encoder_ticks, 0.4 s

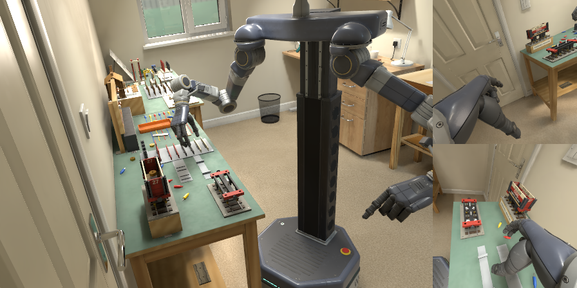R joints 90 39 -68 110 70 -89 -11, 397 -286 163, -11 29 -95, 94 34 0, 76, tips 15 1 125, 24 93 125, 6 92 125, -10 40 66, -22 39 60. L joints 87 62 -72 60 111 -82 -62, 436 471 142, 4 -39 -92, -84 49 -25, 72, tips 15 12 123, 15 -106 123, 6 -44 75, -10 -40 66, -21 -39 60. Torso joints 615. Base. Camera 1193 668 719, -63 -65 -43, -67 73 -11
3076,2491,1274,3298,2845,1039,1920,76,15,1,125,24,93,125,6,92,125,-10,40,66,-22,39,60,3038,2755,1232,2727,3309,1113,1341,72,15,12,123,15,-106,123,6,-44,75,-10,-40,66,-21,-39,60,615,0,0,2048

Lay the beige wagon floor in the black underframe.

3076,2491,1274,3298,2845,1039,1920,71,15,-12,123,15,105,124,6,43,82,-10,40,66,-21,39,60,3038,2755,1232,2727,3309,1113,1341,72,15,13,123,16,-106,124,6,-44,75,-10,-40,66,-21,-39,59,615,0,0,2048
